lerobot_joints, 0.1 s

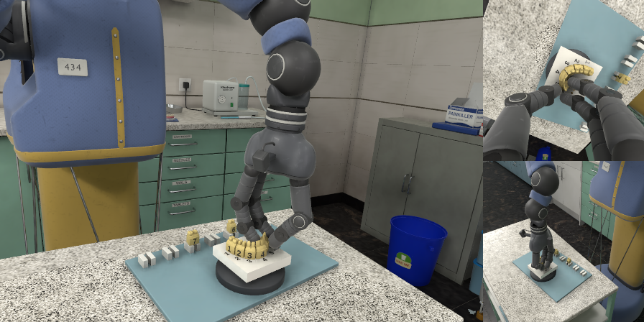R joints 120 -5 -125 94 -53 29 -22, 700 192 939, -4 -4 -100, -86 -51 5, 2, tips 0 -15 176, 15 16 179, -15 4 175. Torso joints 648. Base. Camera 1118 -103 1201, -84 48 -27, 48 88 6
{"j1.pos": 119.9, "j2.pos": -5.5, "j3.pos": -124.6, "j4.pos": 94.1, "j5.pos": -53.0, "j6.pos": 29.4, "j7.pos": -21.7, "grip.pos": 1, "thumb_x.pos": 0.0, "thumb_y.pos": -14.5, "thumb_z.pos": 176.1, "index_x.pos": 15.2, "index_y.pos": 16.0, "index_z.pos": 178.5, "middle_x.pos": -15.2, "middle_y.pos": 4.0, "middle_z.pos": 175.2, "t1.pos": 647.8, "forward.pos": 0.0, "left.pos": 0.0, "turn_left.pos": 0.0}

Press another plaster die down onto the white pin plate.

{"j1.pos": 119.7, "j2.pos": -5.4, "j3.pos": -124.7, "j4.pos": 94.1, "j5.pos": -52.9, "j6.pos": 29.2, "j7.pos": -21.7, "grip.pos": 0, "thumb_x.pos": 0.0, "thumb_y.pos": -8.3, "thumb_z.pos": 173.8, "index_x.pos": 15.2, "index_y.pos": 5.2, "index_z.pos": 174.5, "middle_x.pos": -15.2, "middle_y.pos": 4.5, "middle_z.pos": 175.4, "t1.pos": 647.8, "forward.pos": 0.0, "left.pos": 0.0, "turn_left.pos": 0.0}
